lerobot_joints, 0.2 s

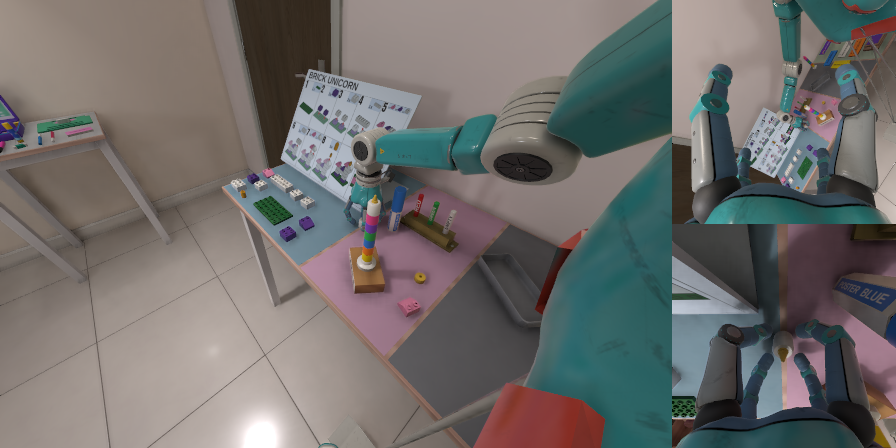R joints 26 31 -18 50 -141 72 45, 455 -445 20, 0 1 -100, -69 73 0, 39, tips 0 -26 123, 26 0 123, 0 26 123, -26 0 123. L joints 54 27 -17 93 -62 88 -144, 403 46 558, -41 -87 -28, -88 46 -12, 126, tips 0 73 123, 73 0 123, 0 -73 123, -73 0 123. Torso joints 634. Base. Head -42 42. Camera 138 -56 455, 55 -50 -67, -67 -74 0
{"right_j1.pos": 25.9, "right_j2.pos": 31.1, "right_j3.pos": -17.6, "right_j4.pos": 49.8, "right_j5.pos": -140.8, "right_j6.pos": 72.2, "right_j7.pos": 45.1, "right_grip.pos": 31, "right_thumb_x.pos": 0.0, "right_thumb_y.pos": -26.0, "right_thumb_z.pos": 123.0, "right_index_x.pos": 26.1, "right_index_y.pos": 0.0, "right_index_z.pos": 123.1, "right_middle_x.pos": 0.0, "right_middle_y.pos": 26.1, "right_middle_z.pos": 122.9, "right_ring_x.pos": -26.5, "right_ring_y.pos": 0.0, "right_ring_z.pos": 123.0, "left_j1.pos": 54.3, "left_j2.pos": 26.6, "left_j3.pos": -16.7, "left_j4.pos": 92.6, "left_j5.pos": -61.6, "left_j6.pos": 88.5, "left_j7.pos": -143.6, "left_grip.pos": 100, "left_thumb_x.pos": 0.0, "left_thumb_y.pos": 72.7, "left_thumb_z.pos": 123.1, "left_index_x.pos": 72.8, "left_index_y.pos": 0.0, "left_index_z.pos": 123.1, "left_middle_x.pos": 0.0, "left_middle_y.pos": -72.8, "left_middle_z.pos": 123.1, "left_ring_x.pos": -72.8, "left_ring_y.pos": 0.0, "left_ring_z.pos": 123.1, "t1.pos": 634.5, "forward.pos": 0.0, "left.pos": 0.0, "turn_left.pos": 0.0, "pan.pos": -42.1, "tilt.pos": 42.0}

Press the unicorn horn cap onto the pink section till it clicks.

{"right_j1.pos": 26.0, "right_j2.pos": 30.9, "right_j3.pos": -17.6, "right_j4.pos": 49.4, "right_j5.pos": -140.9, "right_j6.pos": 71.9, "right_j7.pos": 45.0, "right_grip.pos": 31, "right_thumb_x.pos": 0.0, "right_thumb_y.pos": -26.1, "right_thumb_z.pos": 123.0, "right_index_x.pos": 26.8, "right_index_y.pos": 0.0, "right_index_z.pos": 123.0, "right_middle_x.pos": 0.0, "right_middle_y.pos": 26.0, "right_middle_z.pos": 123.0, "right_ring_x.pos": -26.6, "right_ring_y.pos": 0.0, "right_ring_z.pos": 123.0, "left_j1.pos": 54.3, "left_j2.pos": 26.6, "left_j3.pos": -16.7, "left_j4.pos": 92.5, "left_j5.pos": -61.6, "left_j6.pos": 88.5, "left_j7.pos": -143.6, "left_grip.pos": 100, "left_thumb_x.pos": 0.0, "left_thumb_y.pos": 72.7, "left_thumb_z.pos": 123.1, "left_index_x.pos": 72.8, "left_index_y.pos": 0.0, "left_index_z.pos": 123.1, "left_middle_x.pos": 0.0, "left_middle_y.pos": -72.8, "left_middle_z.pos": 123.1, "left_ring_x.pos": -72.8, "left_ring_y.pos": 0.0, "left_ring_z.pos": 123.1, "t1.pos": 634.5, "forward.pos": 0.0, "left.pos": 0.0, "turn_left.pos": 0.0, "pan.pos": -42.1, "tilt.pos": 41.9}
